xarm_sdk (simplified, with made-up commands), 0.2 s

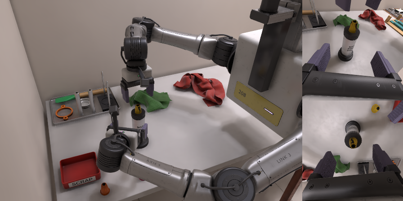R 451 -219 237, 2 9 -100, 100 -1 2, 84. L 522 -133 173, -64 -72 -27, -75 65 6, 94. Base. Camera 756 454 742, -38 -72 -58, -88 47 1
right.set_servo_cartesian([451.0, -219.3, 236.7, 178.8, -4.9, 89.7])
right.set_gripper_position(760)
left.set_servo_cartesian([522.5, -132.6, 173.2, 167.9, -73.7, -119.4])
left.set_gripper_position(850)
base.move(0.0, 0.0, 0.0)

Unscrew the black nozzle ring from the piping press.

right.set_servo_cartesian([453.4, -220.5, 231.2, 180.1, -4.6, 89.0])
left.set_servo_cartesian([522.6, -141.8, 171.7, 178.6, -77.9, -130.6])
base.move(-0.1, 0.0, 0.0)
